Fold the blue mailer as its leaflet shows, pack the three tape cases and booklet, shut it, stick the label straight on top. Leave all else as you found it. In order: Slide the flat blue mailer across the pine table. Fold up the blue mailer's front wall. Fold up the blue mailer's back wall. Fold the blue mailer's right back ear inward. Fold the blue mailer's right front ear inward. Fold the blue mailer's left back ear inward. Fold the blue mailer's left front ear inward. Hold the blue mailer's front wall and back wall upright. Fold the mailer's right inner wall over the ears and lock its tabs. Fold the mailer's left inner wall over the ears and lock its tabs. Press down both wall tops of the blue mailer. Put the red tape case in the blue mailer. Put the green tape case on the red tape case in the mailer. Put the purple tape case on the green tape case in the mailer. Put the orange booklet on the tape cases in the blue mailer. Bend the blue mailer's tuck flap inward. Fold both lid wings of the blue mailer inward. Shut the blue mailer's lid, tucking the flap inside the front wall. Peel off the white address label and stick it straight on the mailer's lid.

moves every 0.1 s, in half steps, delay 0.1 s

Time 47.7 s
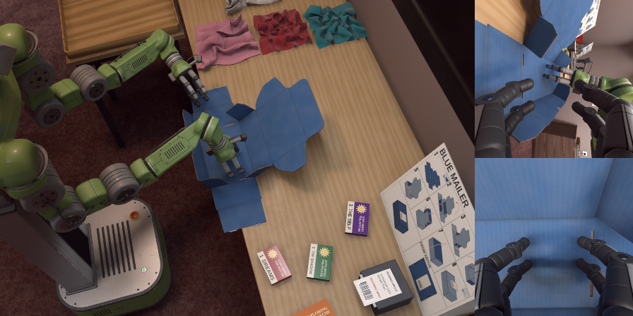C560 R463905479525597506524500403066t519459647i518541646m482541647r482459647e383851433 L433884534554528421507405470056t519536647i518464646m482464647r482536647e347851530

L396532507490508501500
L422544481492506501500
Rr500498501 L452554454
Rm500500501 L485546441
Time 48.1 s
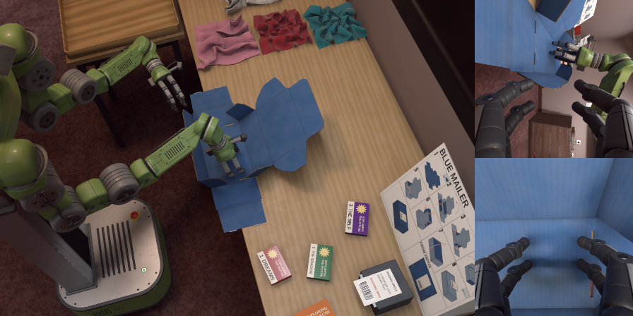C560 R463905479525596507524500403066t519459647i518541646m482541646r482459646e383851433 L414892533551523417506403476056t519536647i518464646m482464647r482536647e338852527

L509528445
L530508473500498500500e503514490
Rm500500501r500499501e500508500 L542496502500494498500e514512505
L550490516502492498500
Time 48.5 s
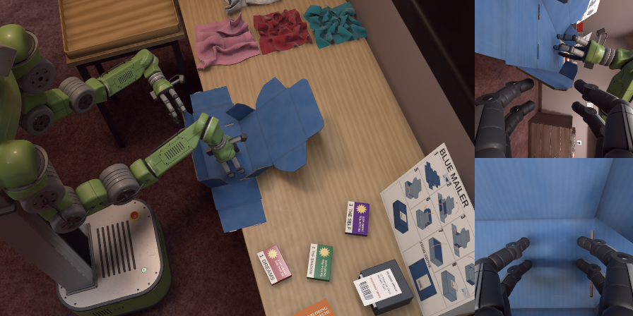C560 R463905479526596507524500403066t519459647i518541646m482541646r482458647e383851433 L417897524552523418506403477056t519536647i518464646m482464647r482536647e336856522

L550488516502492498500
L547484510500494498500
L547478504500494498500
L546474498
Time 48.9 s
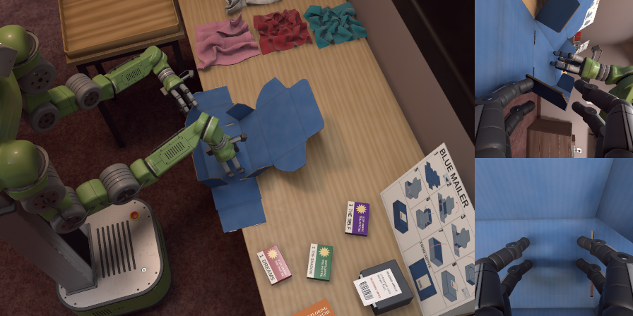C560 R463905479526596506523500403066t519459647i518541646m482541647r482459647e383851433 L429894527556522420506403477057t519536647i518463646m482464647r482536647e342856526

Rr500499500 L545472492
L542476480502502500500
L537482469500506502500
L533488461500508502500m500501500
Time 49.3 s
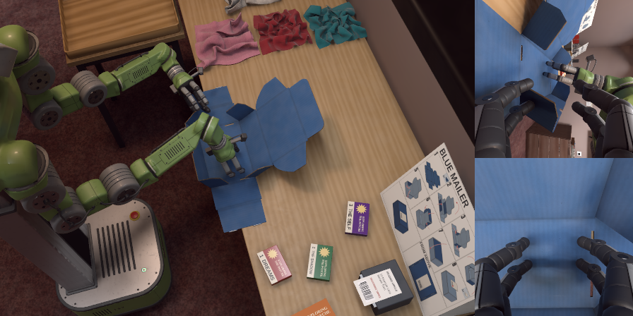C560 R463905479526596506523500403066t519459647i518541646m482541647r482459647e383851433 L438889525555523420506403476057t519536647i518464646m482463647r482536647e346855527

L528492455502512502500m500502500
L520496450502514504500
L511500447505516506500
L501508446507516507500m500502500
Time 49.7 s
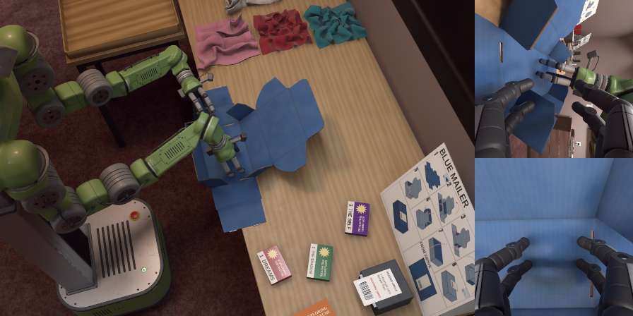C560 R463905479526596506523500403066t519459647i518541646m482541647r482459647e383851434 L443888513545526414506404474057t519536647i518464646m482463647r482536647e352853526

L493514448509516507500
L488518451509514507500
Rr500500501 L486516453507514507500
L489510471504508504500
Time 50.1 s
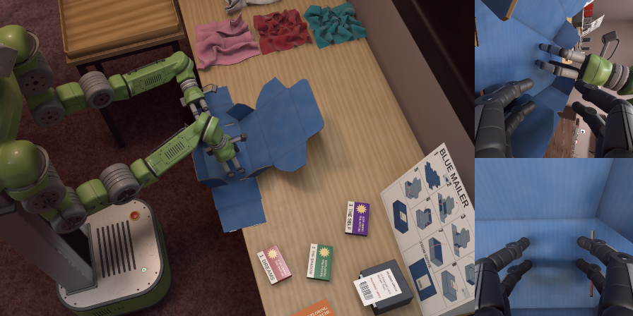C560 R463905479526596506523500403066t519459647i518541646m482541647r482458646e383851434 L441891504535533412508406468057t519536647i518464646m482465647r482536647e353852523

L497502494
L501492530
L502484562m500499500
Rm500501500r500501500 L503480580
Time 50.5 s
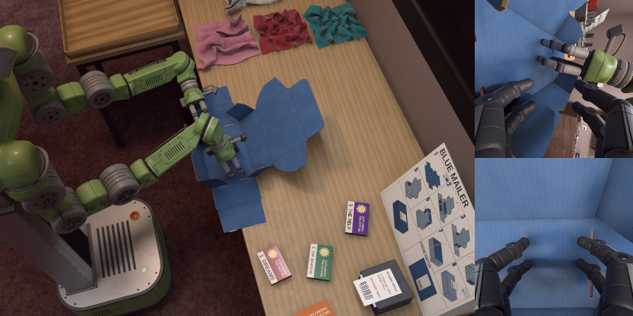C560 R463905479526596506523500403066t519459647i518541646m482541647r482458647e383851433 L440891506532534412508406467057t519536647i518464646m482465647r482536647e354852523

L506478586
L505480582504504496500m500499500
L504486572509508487500
L505498554519518466500
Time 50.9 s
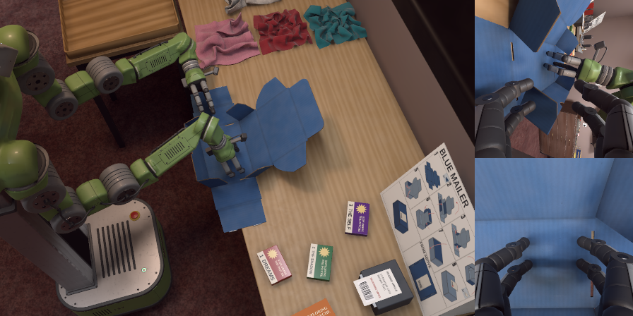C560 R463905479526596506523500403066t519459647i518541646m482541646r482459647e383851433 L441887524532534411505406465057t519536647i518464646m482465646r482536647e361847534

L503510534529530445500
Rm500500501 L504516520534536435500
L503520516534538435500
L503520514532540437500
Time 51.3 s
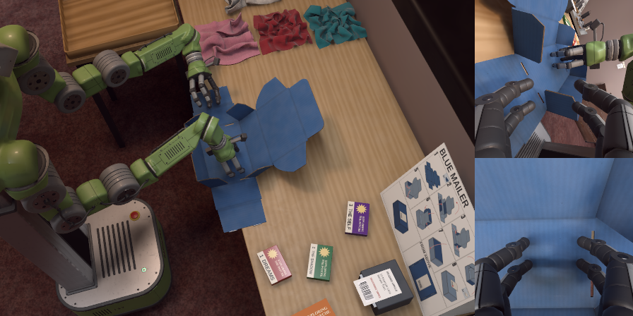C560 R463905479526596506523500403066t519459647i518541646m482541646r482459647e383851433 L442890532527540412459423452057t519536647i518464646m482464646r482536647e366847540

L503520512530542435500
L503522512528544435500
L501522514528544437500
L503520514526546437500
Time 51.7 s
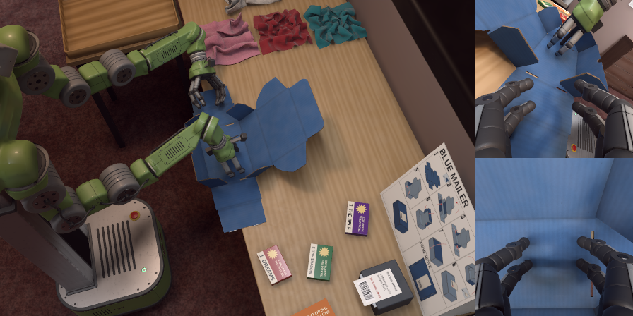C560 R463905479526596506523500403066t519459647i518541646m482541647r482459647e383851433 L443896536520549415412470463057t519536647i518464646m482464646r482536647e371849543

L501520512523544442500
L501510506515528465500
L500502500507510487500
hold
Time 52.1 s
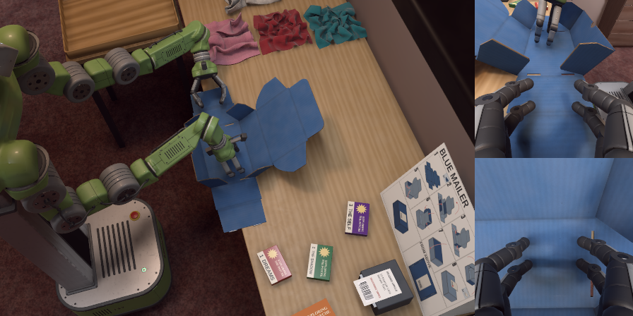C560 R463905479526596506523500403066t519459647i518541646m482541647r482459647e383851433 L443899538515553417402500482057t519536647i518464646m482464646r482536647e373850545

hold
Lt500501500m500499500
Lt500511501i500490501m500489501r500510501
Lt500535499i500468499m500467499r500533499
Lt500549491i500449491m500449491r500551491
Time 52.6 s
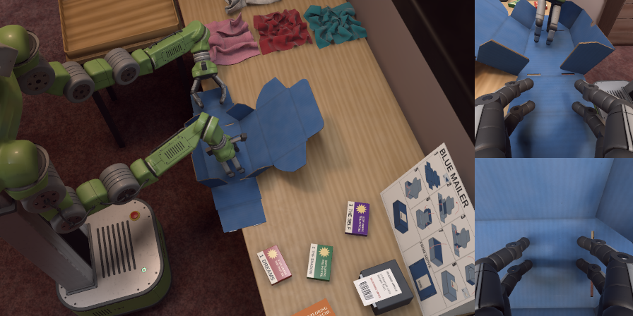C560 R463905479526596506523500403066t519459647i518541646m482541647r482459647e383851433 L443899538515553417402500482061t519538647i518462647m482462647r482538647e373850544

Lt500551480i500449484m500450484r500551484
Li500462482m500463482r500538482
Lt500516488r500520487
Rm500499500
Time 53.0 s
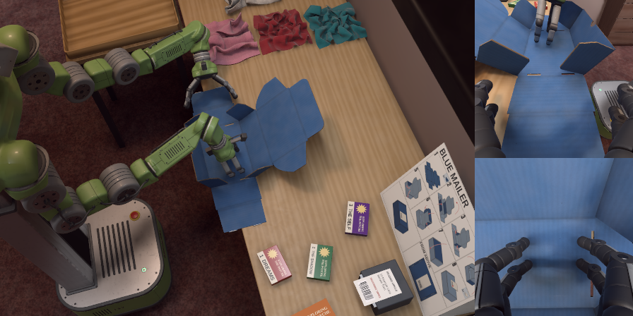C560 R463905479526596506523500403066t519459647i518541646m482541647r482459647e383851433 L443899538515553417402500482127t519591635i518406635m482407635r482594635e373850544

Lt500507494
Lt500502497
Rr500501501 L502500496502500500500
L521508488510502501500
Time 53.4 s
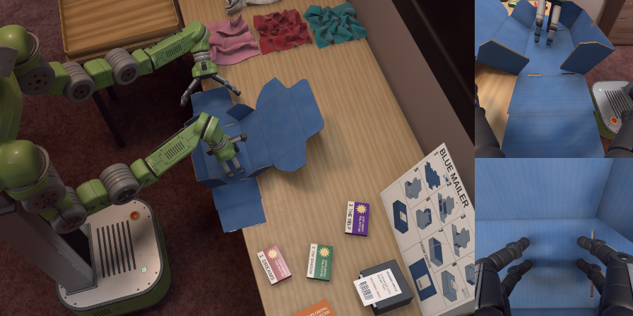C560 R463905479526596506523500403066t519459647i518541646m482541646r482459646e383851433 L443899538515553417402500482127t519601627i518398629m482398629r482602629e373850544

L542518476520504504500
L554522471526506504500
L553522469526506504500
Rr500501500 L543516470522506502500
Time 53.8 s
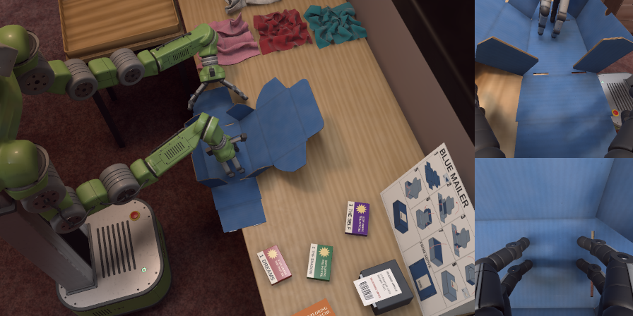C560 R463905479526596506524500403066t519459647i518541646m482541646r482459647e383851433 L451903534512563423401500485127t519600627i518398629m482398629r482602629e379848542

L532512471516504501500
L519506470
L509502471
L496500474498500498500
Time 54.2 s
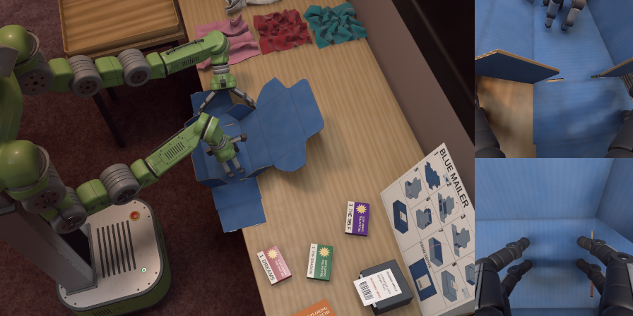C560 R463905479526596506523500403066t519459647i518541646m482541646r482459646e382851433 L458906528508571430401500488127t519600627i518398629m482398629r482602629e385845538

Rm500499501 L484500477492500499500
L476498482486500497500
L470498485482502496500
L465498485478502496500i500502501
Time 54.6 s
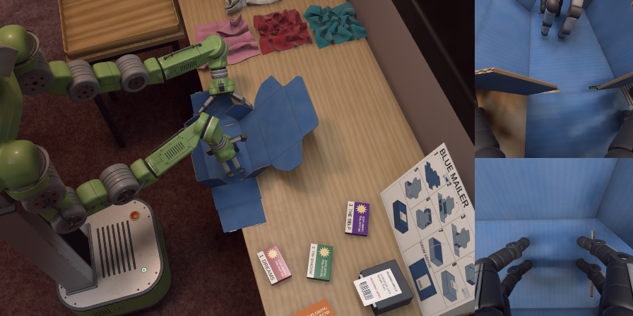C560 R463905479526596506523500403066t519459647i518541646m482541646r482459646e383851433 L456906524509567427401501488127t519600627i518396628m482398629r482602629e382849536

Rr500502501 L465498485475502494500
L463500485475502494500i500503502
L465502485475502494500
L476502482479496494500
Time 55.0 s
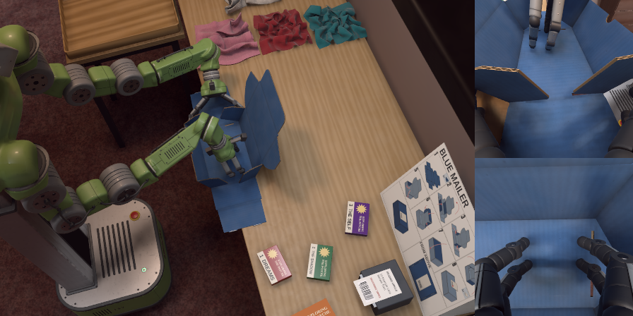C560 R463905479526596506523500403066t519459647i518541646m482541647r482459647e383851433 L449905521511553416401503488127t519600627i518398629m482398629r482602629e376854536

L488502479486490495500
L498500478488486497500
L506500479486488497500
Rr500501500 L515496487480494502500
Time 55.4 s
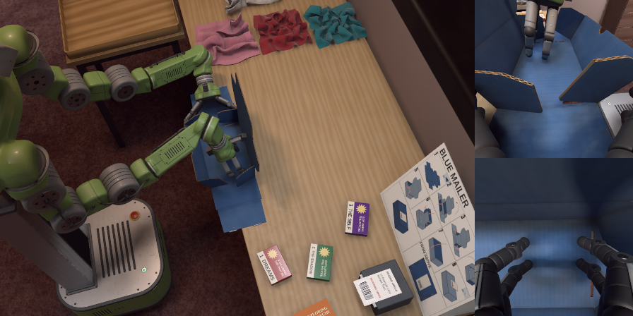C560 R463905479526596506523500403066t519459647i518541646m482541647r482459647e383851433 L446905517520542411402505481127t519600627i518398629m482398629r482602629e369860534

L520490494476498504500
Rm500499500 L516490499484500503500i500499499
hold
L500496496500500500500
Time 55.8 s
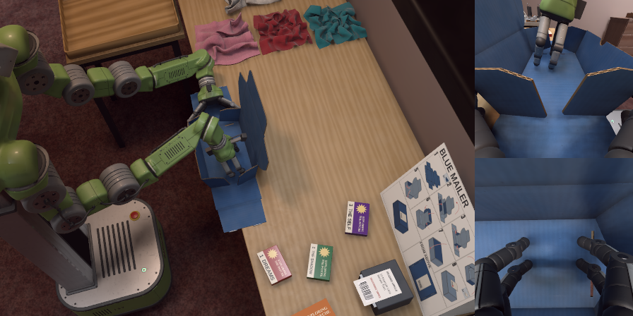C560 R463905479526596506523500403066t519459647i518541646m482541647r482459647e383851433 L449904516522529407403500477127t518600627i518399629m482398629r482602629e374857537

L498498496t500501499
Rt500503500i500497500m500497500r500504500 Lt500500501i500500499m500503502r500497502
Rt500508500i500492500m500491500r500509500 Lt500496503i500505504m500505504r500495504
Rt500512500i500488500m500488500r500512500 L500500496t500489508i500514510m500514510r500486510
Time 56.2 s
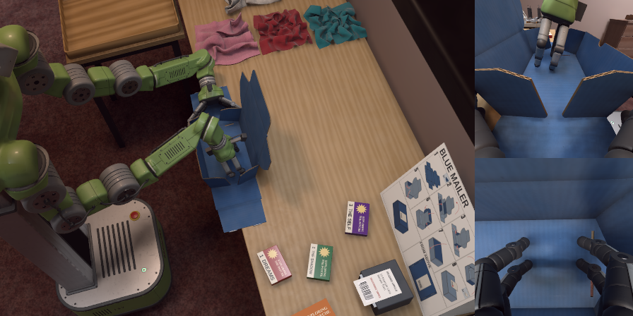C560 R463905479526596506523500403065t519459647i518540646m482541647r482459647e383851433 L449903516522529407403500477127t518601627i518399630m482399629r482601629e374857537

Rt500512500i500488500 L499500494t500482511i500523514m500524514r500476514
Rt500512500i500488500m500488500r500512500 Li500524514m500524513r500476513
Rt500512500i500488500m500488500r500512500 L499500492t500485509i500523510m500521508r500479508
R495504494t500506500i500495500m500488500r500512500 L499500490t500493505i500511504m500514505r500484506
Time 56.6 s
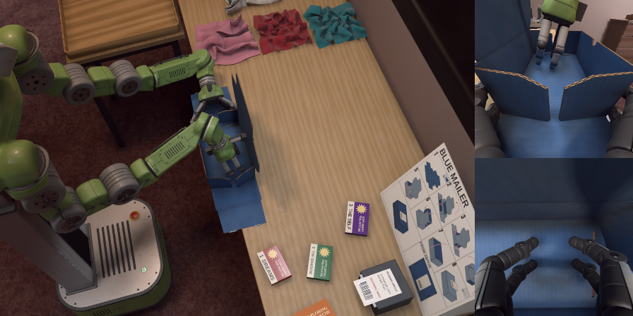C560 R463905479526596506524500403034t519475647i518526647m482532647r482468647e382852433 L450903516522529407403500477127t518585637i518415640m482417641r482586640e374857537

R493468495t500505500i500495500m500488500r500512500 Lt500498502i500503500m500509502r500489504
R491424493t500505499i500494499m500496499r500504499 Lt500501500i500498499m500506502r500492503
R491402489t500512496i500483495m500488496r500512496 Lt500501500i500498499m500503501r500494502
R490412479500500502500t499500500i500499500m500498500r500502500 Lt500502499i500498499m500501500r500497501
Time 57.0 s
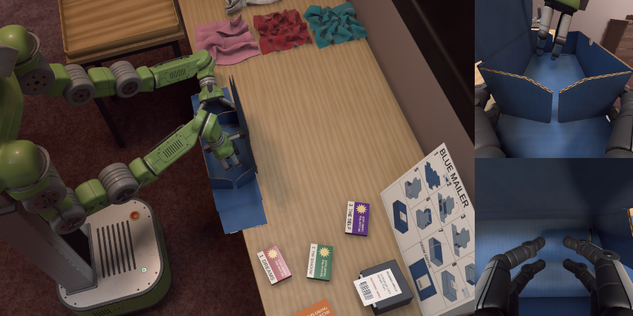C560 R463897478526596506523500403021t519482647i518519646m482520646r482480646e382849433 L450903515522529407403500477127t518586638i518416639m482417640r482586639e374857537

R498436458507500509500t500497501i500503501 Lt500501500i500500501m500498499r500501500
R504462435514498517500t500494502 Li500500501m500497499r500502499
R512488413518498522500m500501501 Li500500501
R515508398522498526500 Li500501500m500498499r500501499
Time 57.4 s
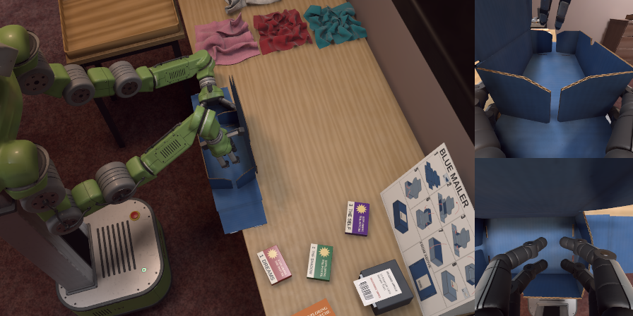C560 R462882468519597513524509403019t519483647i518517646m482518646r482482646e384842426 L450904515522529407403500477127t518588637i518412638m482413638r482587638e374857537

R515522402522498526500 Lt500500499i500501500r500501499
R512534415518498522500e532500459 Lm500499499
R507558445511500513500e520520474 Lm500499499r500501499
R500574478e505538490 Li500501500e502500500
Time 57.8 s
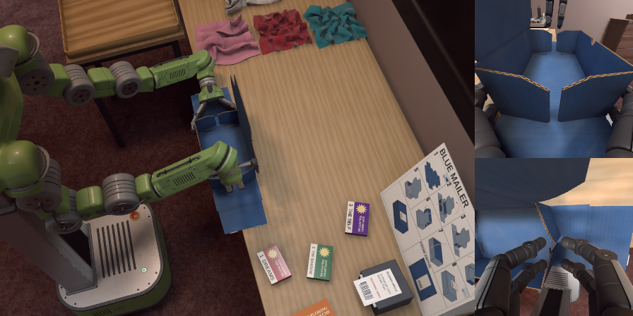C560 R465889449502596528522527406020t519482647i518518646m482518647r482482646e389842417 L450904515522529407403500477127t518589636i518411637m482412637r482588637e374858536

R494564505 Lt500500501
R493540517 Li500501500r500501500
R492520521 Lm500499500
R492506519
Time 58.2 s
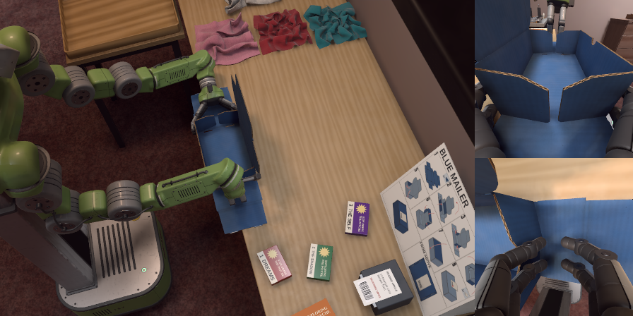C560 R465900450501596529521528406020t519482647i518518646m482518647r482482646e388847418 L450904515522529407403500477127t518590636i518411636m482411637r482589637e374858536

R495500512500500500500
hold
hold
hold
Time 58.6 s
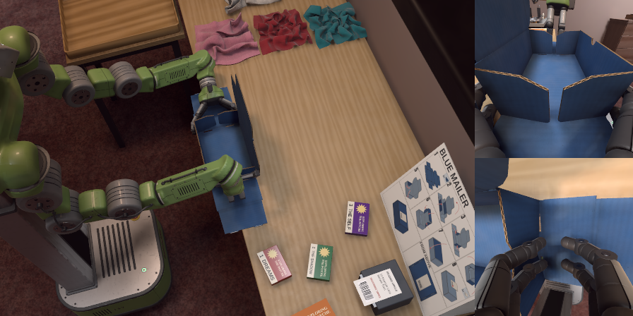C560 R464901453501596528522528406020t519482647i518518646m482518647r482482646e388847419 L450904515522529407403500478127t518590637i518411636m482410637r482589637e374858536

hold
hold
R498498498 L496498500
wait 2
R498500498
hold
Rt500497500i500503500m500503500r500497500 Lt500497501i500504503m500503501r500497501
R499498494t500491500i500509500m500508500r500492500 Lt500489505i500517508m500515507r500485507
